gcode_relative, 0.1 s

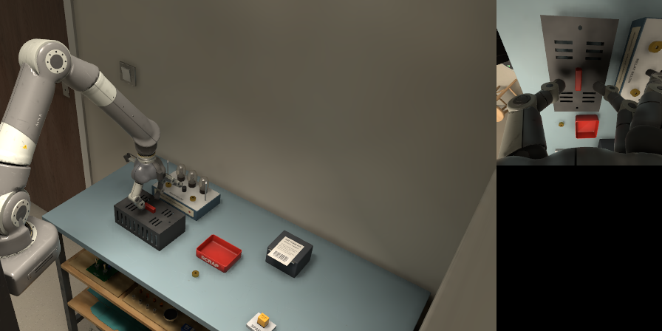R 538 -140 131, 3 -1 -100, 96 -26 3, 51, tips 0 -38 176, 30 122 159, 0 36 178, -30 122 160. Base. Camera -629 -861 1272, 77 25 -58, 37 -93 9

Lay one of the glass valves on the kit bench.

G91 G1 X3.7 Y-2.1 Z23.2 A0.7 B-0.3 C-3.4 S51.0
